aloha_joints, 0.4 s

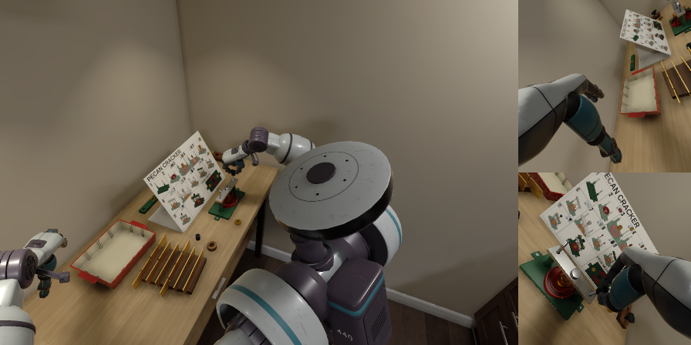R joints 73 61 -39 116 59 -72 1, 719 -316 161, 17 -22 -96, 80 60 0, 3, tips 22 41 152, 24 75 154, 9 55 80. L joints 45 89 -7 119 86 -54 -9, 640 448 281, 27 13 -95, -80 59 -15, 119, tips 21 14 152, 30 -130 154, 6 -130 154. Torso joints 453. Base. Camera -61 406 1011, 51 -59 -63, -73 -68 6
[0.786, 1.554, -0.128, 2.080, 1.502, -0.942, -0.149, 1.00, 0.021, 0.014, 0.152, 0.030, -0.130, 0.154, 0.006, -0.130, 0.154, 1.281, 1.066, -0.688, 2.022, 1.033, -1.265, 0.019, 0.03, 0.022, 0.041, 0.152, 0.024, 0.075, 0.154, 0.009, 0.055, 0.080, 0.453, 0.000, 0.000, 0.000]

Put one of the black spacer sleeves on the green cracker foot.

[0.787, 1.553, -0.128, 2.080, 1.501, -0.943, -0.149, 1.00, 0.021, 0.013, 0.152, 0.030, -0.130, 0.154, 0.006, -0.130, 0.154, 1.263, 1.067, -0.692, 2.021, 1.019, -1.247, 0.020, 0.00, 0.023, 0.052, 0.149, 0.026, 0.064, 0.151, 0.009, 0.055, 0.080, 0.453, 0.000, 0.000, 0.000]
